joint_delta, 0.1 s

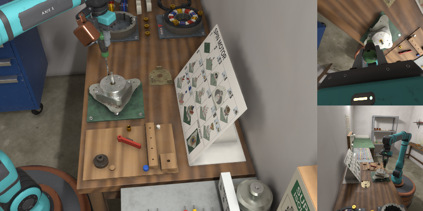R joints -21 -10 101 0 88 170, 521 180 1042, 1 1 -100, 52 -85 0, 31. Camera 233 -841 1801, 30 62 -73, 89 -46 -1

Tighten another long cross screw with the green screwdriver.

R500500498500502479491
